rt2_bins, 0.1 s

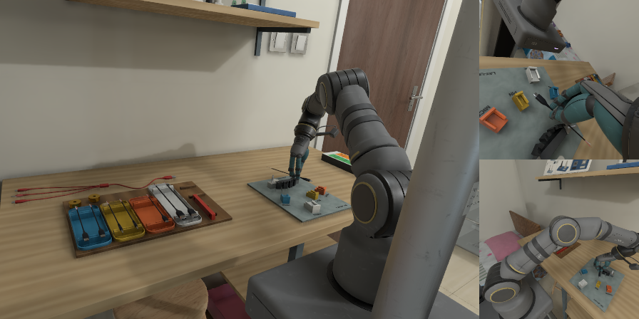R 443 -177 66, -4 -1 -100, -38 92 1, 0, tips 12 34 105, 20 47 106, 5 47 105. Base. Camera -179 476 409, 77 -54 -33, -55 -83 9

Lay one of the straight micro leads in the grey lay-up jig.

0 128 118 127 128 129 131 255 128 128 128 128 128 128 128 128 128 128 128 128
